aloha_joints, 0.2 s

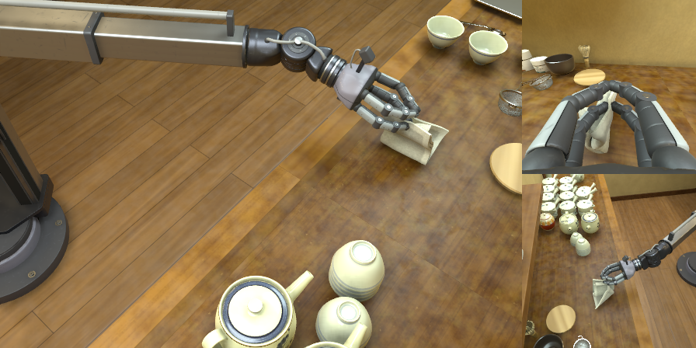R joints -80 270 270 -62 -28 154, 374 1198 107, 57 79 -22, 81 -58 0, 0, tips 18 -4 147, 18 5 148, -18 9 148, -18 -7 148. Torso joints 692. Camera 1017 854 791, -61 6 -79, 9 100 1
[-1.389, 0.270, 0.270, -1.077, -0.490, 2.695, 0.00, 0.018, -0.004, 0.147, 0.018, 0.005, 0.148, -0.018, 0.009, 0.148, -0.018, -0.007, 0.148, 0.692]

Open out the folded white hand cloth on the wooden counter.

[-1.377, 0.265, 0.265, -1.097, -0.594, 2.737, 0.00, 0.018, 0.024, 0.128, 0.018, -0.036, 0.117, -0.018, -0.034, 0.118, -0.018, 0.035, 0.117, 0.692]
